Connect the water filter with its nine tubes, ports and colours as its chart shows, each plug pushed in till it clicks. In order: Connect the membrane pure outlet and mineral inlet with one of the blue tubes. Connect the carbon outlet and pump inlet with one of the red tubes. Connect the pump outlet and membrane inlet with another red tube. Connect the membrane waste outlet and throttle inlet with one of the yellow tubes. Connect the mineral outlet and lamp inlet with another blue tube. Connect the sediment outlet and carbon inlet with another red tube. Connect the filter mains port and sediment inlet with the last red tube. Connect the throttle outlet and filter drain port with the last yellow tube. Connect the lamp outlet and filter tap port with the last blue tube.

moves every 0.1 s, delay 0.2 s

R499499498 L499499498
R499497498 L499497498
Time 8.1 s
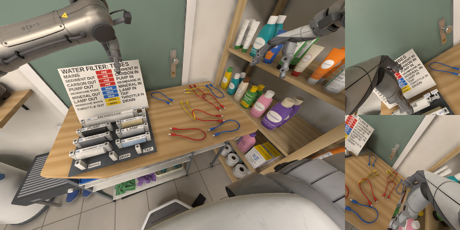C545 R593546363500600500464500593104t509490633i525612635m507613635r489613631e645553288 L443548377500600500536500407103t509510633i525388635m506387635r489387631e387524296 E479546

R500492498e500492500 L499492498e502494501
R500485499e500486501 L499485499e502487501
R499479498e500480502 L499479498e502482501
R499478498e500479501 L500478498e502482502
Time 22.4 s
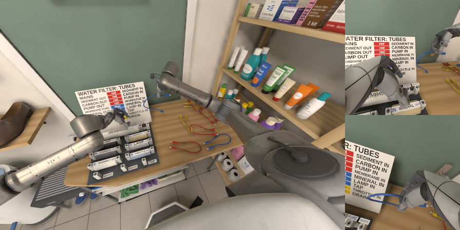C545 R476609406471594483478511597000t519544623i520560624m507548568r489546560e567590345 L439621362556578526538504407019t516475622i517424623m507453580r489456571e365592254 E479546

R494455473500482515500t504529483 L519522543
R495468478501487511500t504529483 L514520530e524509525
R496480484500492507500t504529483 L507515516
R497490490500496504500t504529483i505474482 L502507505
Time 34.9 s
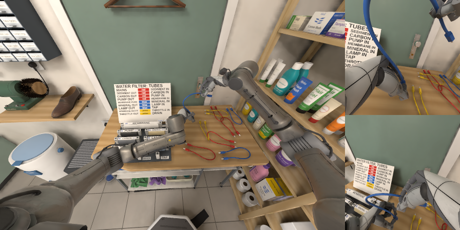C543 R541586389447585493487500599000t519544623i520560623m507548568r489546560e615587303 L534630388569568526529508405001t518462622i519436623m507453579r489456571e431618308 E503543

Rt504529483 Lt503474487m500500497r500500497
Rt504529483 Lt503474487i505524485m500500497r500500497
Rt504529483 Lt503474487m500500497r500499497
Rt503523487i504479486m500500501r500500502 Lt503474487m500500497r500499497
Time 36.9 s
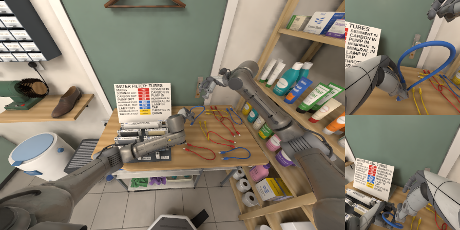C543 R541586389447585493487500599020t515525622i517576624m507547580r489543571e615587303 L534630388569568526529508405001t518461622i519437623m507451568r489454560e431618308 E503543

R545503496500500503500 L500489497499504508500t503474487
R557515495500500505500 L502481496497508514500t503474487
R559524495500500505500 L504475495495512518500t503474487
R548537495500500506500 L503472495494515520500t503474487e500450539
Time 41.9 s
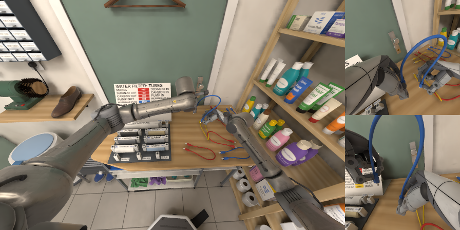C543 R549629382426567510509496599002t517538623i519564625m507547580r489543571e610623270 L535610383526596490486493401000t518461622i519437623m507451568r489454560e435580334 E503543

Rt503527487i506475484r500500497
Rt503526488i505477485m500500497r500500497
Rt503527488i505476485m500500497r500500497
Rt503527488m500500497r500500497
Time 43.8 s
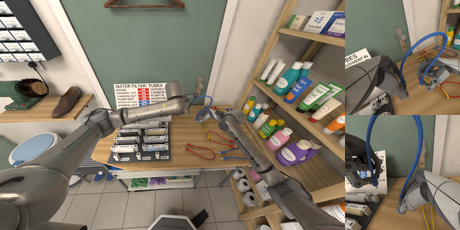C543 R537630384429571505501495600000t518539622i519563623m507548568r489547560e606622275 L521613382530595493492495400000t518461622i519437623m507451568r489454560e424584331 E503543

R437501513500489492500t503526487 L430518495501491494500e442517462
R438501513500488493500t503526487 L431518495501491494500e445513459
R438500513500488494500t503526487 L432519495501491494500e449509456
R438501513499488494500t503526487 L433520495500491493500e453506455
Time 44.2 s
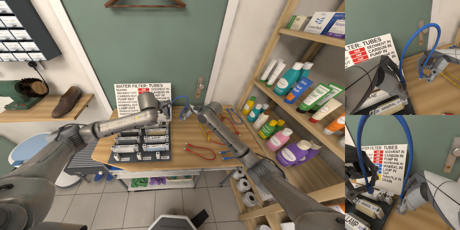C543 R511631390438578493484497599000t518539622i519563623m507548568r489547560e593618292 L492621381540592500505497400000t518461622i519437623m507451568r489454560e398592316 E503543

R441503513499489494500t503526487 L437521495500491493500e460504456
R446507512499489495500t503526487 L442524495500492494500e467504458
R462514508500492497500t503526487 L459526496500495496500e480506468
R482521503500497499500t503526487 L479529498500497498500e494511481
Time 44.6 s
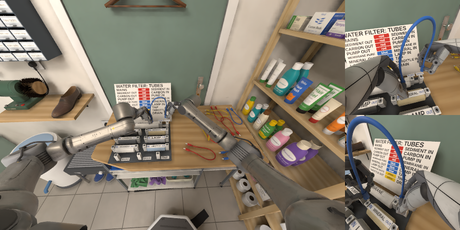C543 R486633395448583481466501594000t518539622i519563623m507548568r489547560e575609308 L465630380548588506518497402000t518461622i519437623m507451568r489454560e378595297 E503543

R497521500t503526487 L495524499t505474486i504523486
R502514499t503526487 L501517499
R502507499t503526487 L501508498
Rt503526487
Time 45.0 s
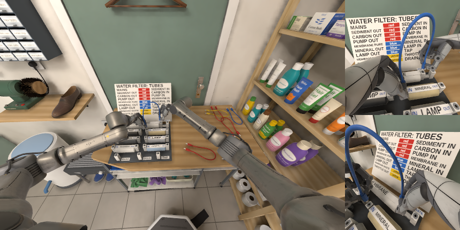C543 R479641397450584477461502592000t518539622i519563623m507548568r489547560e565605312 L456641379550586507521496402000t518461622i519437623m507451568r489454560e373598287 E503543

Rt503526487 L500499499
Rt503526487
Rt503526487
Rt503526487
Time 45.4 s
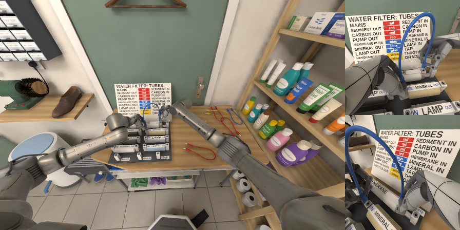C543 R479643397450584478462502592000t518539622i519563623m507548568r489547560e564606312 L456642379550586507521496402000t518461622i519437623m507451568r489454560e373600286 E503543

Rt503526487
R503498499t503526487 L503498499
Rt503526487
R503499499t503526487 L503499499
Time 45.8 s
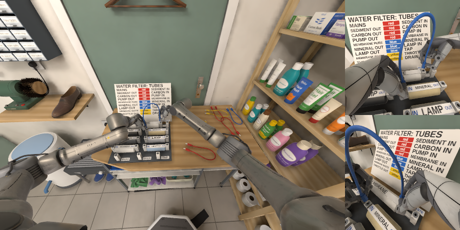C543 R479643397450584478462502592000t518539622i519563623m507548568r489547560e564606312 L456642379550586507521496402000t518461622i519437623m507451568r489454560e373600286 E503543

Rt503526487
Rt503526487
Rt503526487
Rt503526487
Rt503526487
Rt503526487
R501499498t503526487 L500500498
R500501498t503526487 L499501498
R500502498t503526487 L499503498
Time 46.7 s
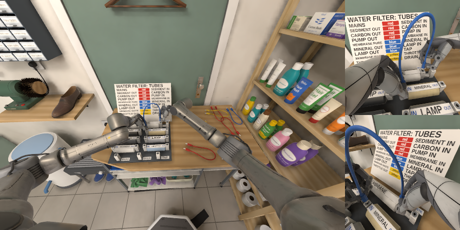C543 R479643397450584478462502592000t518539622i519563623m507548568r489547560e565606312 L456642380550586507521496402000t518461622i519437623m507451568r489454560e374600287 E503543

R500503498t503526487i505476485 L500503499
R501503499t503526487 L501503499
R501503499t503526487 L501503499
R501503499t503526487 L501503498
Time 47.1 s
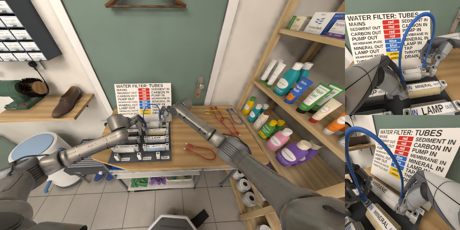C543 R479644397450584478462502592000t518539622i519563623m507548568r489547560e564607311 L456644379550586507521496402000t518461622i519437623m507451568r489454560e374601286 E503543

R500504499t503526487 L501503499
R500503499t503526487 L501503499
Rt503526487
R500502499t503526487
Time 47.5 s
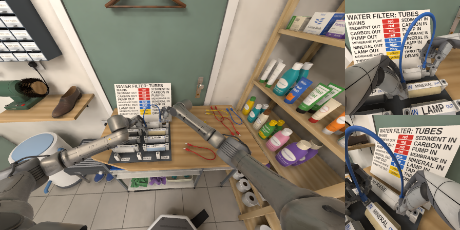C543 R479645397450584478462502592001t518539622i519563623m507548568r489547560e564607312 L456645380550586508521496402000t518461622i520437623m507451568r489454560e374602286 E503543

Rt503526487
R501499499t503526487 L501499499
Rt503526487
R500499499t503526487
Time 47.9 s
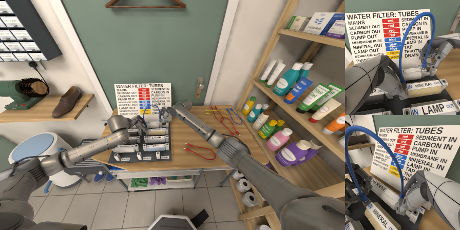C543 R479645397450584478462502592001t518539622i519563623m507548568r489547560e564607312 L456645380550586508521496402000t518461622i520437623m507451568r489454560e374602286 E503543

Rt503526487
Rt503526487
Rt503526487
Rt503526487
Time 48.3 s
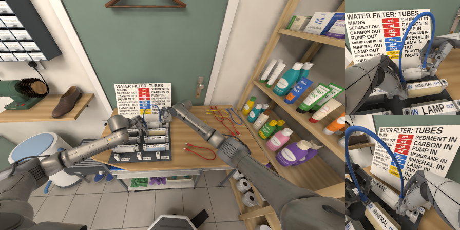C543 R479645397450584478462502592001t518539622i519563623m507548568r489547560e564607311 L456645379550586508521496402000t518461622i520437623m507451568r489454560e374602286 E503543

Rt503526487
Rt503526487
R500500499t503526487 L501500499
R500503499t503526487 L501503499
R500506499t503526487 L501506499
R500509499t503526487 L501509499
R500509499t503526487 L501510499
R500510499t503526488 L501510499
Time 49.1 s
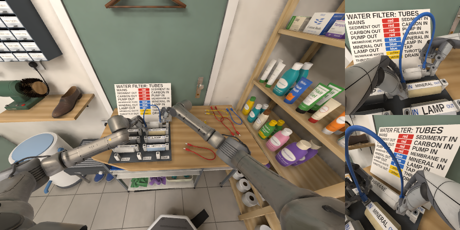C543 R479646398450584478462502592001t518539622i519563623m507548568r489547560e563607312 L456646380550586508521496402000t518461622i520437623m507451568r489454560e374602286 E503543

R500512499t503526488 L501511499
Rt504526488i505476486 L501511499
Rt504527487
R501507499t503526488i505476485
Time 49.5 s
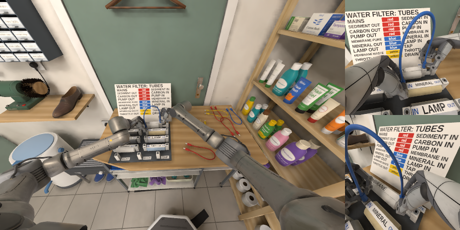C542 R479648398450584478462501592001t518539621i519563623m507548568r489547560e562607312 L456647381550586508521497402000t518460621i520436623m507451568r489454560e375603286 E503543

Rt503526488
R501506499t502520492i504481490 Lt505480492i503519491
R501503499t500507498i501493497 L500503499t502493498i501507498
R501500499t500499500i500500501 L500500499t500501500i501500500
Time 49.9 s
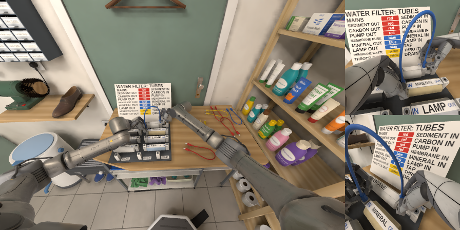C542 R479648398450584478462501592001t518538621i519563623m507548568r489547560e562607312 L456648380550586508521497402000t518460621i520436623m507451568r489454560e375604286 E503543

R501499499i500501500
Lt500501500i500499500
Rt500500499i500501500 Li500499500
Rt500498500i500503500 Lt500502500i500497500
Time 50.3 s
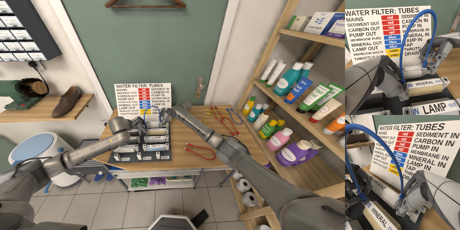C543 R479648397450584478462502592004t517536621i519564623m507548568r489547560e563607311 L456648379550586507521496402003t518463621i520435624m507451568r489454560e375603285 E503543

Rt499493500i499508500m500499504r500499503 Lt500503499i500496499
Rt498489501i498512500m500499507r500497506 L501497499
R502496499t499492501i499508501m500498508r500497507 L498493498t499502500i499498500m500501505r500502504
R505492500i499504500m499500507r500498507 L494487497t500502501m500501506r500501506
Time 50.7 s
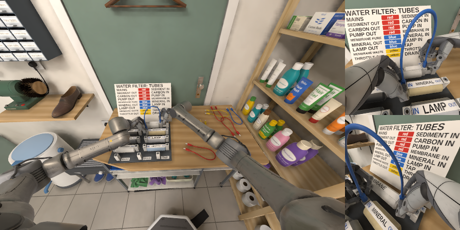C543 R479648397450584478462502592011t517532621i518569623m507547570r489546562e563608311 L456648379550586507521496402007t517465621i520432623m507451568r489454560e375603285 E503543

R509485502m499500505 L487476496t500502502m500500506r500501507
R513478504r500500503 L482464495i499500500m500500506r500501506
R517469505 L486448495m500500506r500501505e479463504
R518463504 L496439494500501501500t500501500m500501505e484460511
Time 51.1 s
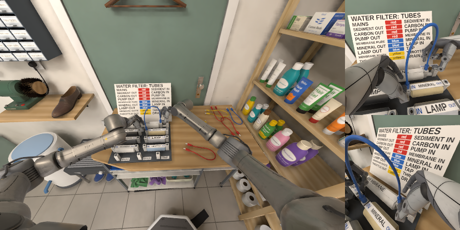C543 R481644398450584478462502592019t516526622i517576623m506547579r489543570e565607311 L452641378550586508522496402010t517467622i519430623m507452574r489455567e372600284 E503543

R520458501 L516438491501503502500m500500502e494467519
R525458496500501500500 L535446485502505504500m500500501
R537469492500502501500 L551464479502507507500
R548482489500503502500 L563482474503510509500
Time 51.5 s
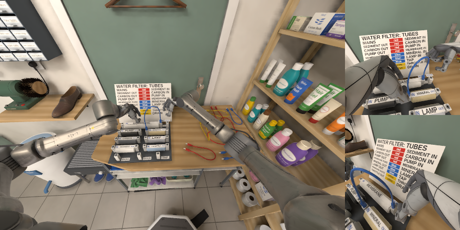C543 R489628400450584478462502593019t516526622i517576623m506547580r489543571e572602314 L453617376549587508519498402010t517468622i518430623m507453579r489456571e366585287 E503543

R554492487500504502500 L569493472503511510500e541512542
R555498487500504501500 L570497472503511509500e548512543
R555500487500504501500 L569498472502511509500e552511542
R555501487500504502500 L568499472502511509500e558508541
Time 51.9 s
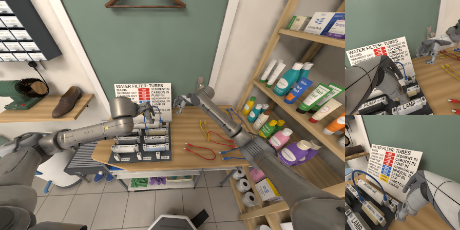C543 R508621395448583482468500595019t516526622i517576623m506547580r489543571e587604309 L478610365538592506506504400010t517468622i518430623m507453580r489456571e377587302 E503543

R555500487500504502500 L567500472502512509500e562505537
R554501486500504501500 L567503472502512509500e565502533
R552503487499504501500 L564510473501512509500e564502526
R551506488499504502500 L561519474501512509500e561503518
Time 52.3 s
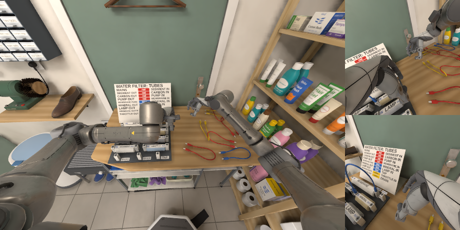C543 R531621391445582486474498596019t516526622i517576623m506547580r489543571e603607298 L506611354527596504489507401010t517468622i518430623m507453580r489456571e401590319 E503543

R549508488500504502500 L555530476501512509500e555508509
R547510488500504502500 L548539479500511508500e546510503
R545513489500504501500 L541546482500511507500e538513498
R542514490500504501500 L535549485500511506500e532513495
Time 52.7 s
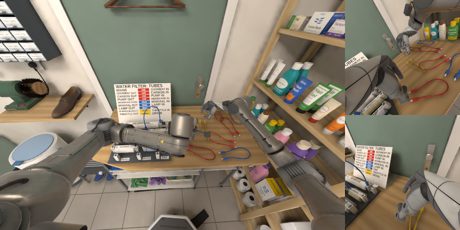C543 R552624386442581490480498598019t516526622i517576623m506547580r489543571e615607287 L530621343514599502471506404010t517468622i518430623m507453580r489456571e427592327 E503543

R536514490500503501500 L527549488499510506500e526513493
R531513492500503501500 L521545490499509505500e520512493
R522510494 L512536494499507504500e512510494
R514507495500501500500 L504525498500504502500e504507495
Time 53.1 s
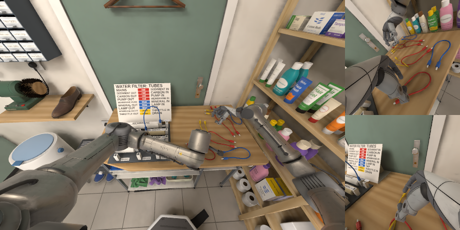C543 R569630382440580493485497599019t516526622i517576623m506547580r489543571e622608277 L544641337503600500457501410010t517468622i518430623m507453580r489456571e442597326 E503543

R506502497500501500500 L498512500
hold
hold
hold
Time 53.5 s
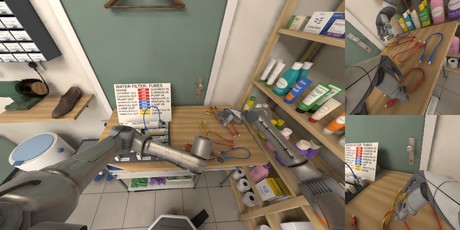C543 R575633381439579494487497599019t516526622i517576623m506547580r489543571e624608273 L546651336499600500452500412010t517468622i518430623m507453580r489456571e445600324 E503543

hold
hold
R498499499
R496499499 L497500499
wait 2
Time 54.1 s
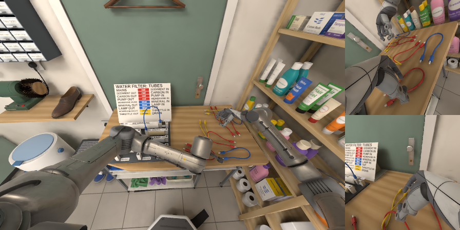C543 R574633381439579494487497599019t516526622i517576623m506547580r489543571e625608273 L546651337500600500452500412010t517468622i518430623m507453580r489456571e445600324 E503543

hold
L497506500500502500500
L495515500500503500500
L494523501500504500500
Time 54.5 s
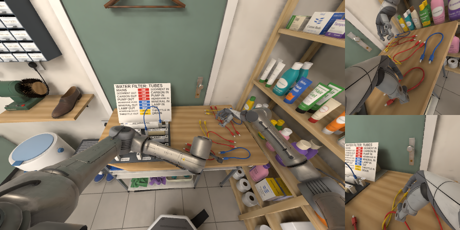C543 R574633381439579494487497599019t516526622i517576623m506547580r489543571e624609273 L546651337500600500452500412010t517468622i518430623m507453580r489456571e444600324 E503543

L496526501
L498525501500502499500e498508495
L500519500
L500513500
